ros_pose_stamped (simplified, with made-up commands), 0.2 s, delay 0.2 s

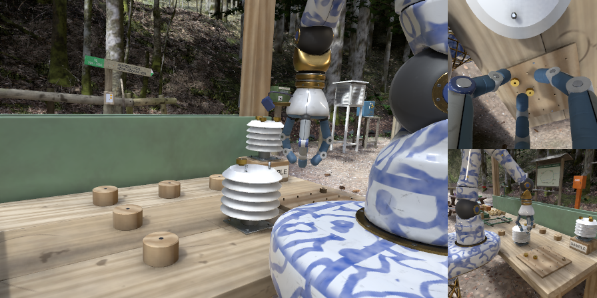R 347 -101 142, 0 0 -100, 61 -79 1, 36, tips 0 -26 146, 22 13 147, -22 13 146. Camera -109 438 266, 80 -57 -16, -58 -82 4
pose: {position: {x: 0.3473, y: -0.1007, z: 0.1417}, orientation: {x: 0.947, y: 0.322, z: 0.002, w: 0.003}}
gripper: {position: 0.0356}
thumb: {thumb_x: 0.0000, thumb_y: -0.0256, thumb_z: 0.1461}
index: {index_x: 0.0225, index_y: 0.0131, index_z: 0.1466}
middle: {middle_x: -0.0223, middle_y: 0.0129, middle_z: 0.1465}

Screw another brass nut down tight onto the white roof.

pose: {position: {x: 0.3296, y: -0.1249, z: 0.1080}, orientation: {x: 0.801, y: 0.598, z: 0.000, w: 0.003}}
gripper: {position: 0.0353}
thumb: {thumb_x: 0.0000, thumb_y: -0.0257, thumb_z: 0.1461}
index: {index_x: 0.0229, index_y: 0.0132, index_z: 0.1466}
middle: {middle_x: -0.0224, middle_y: 0.0129, middle_z: 0.1464}
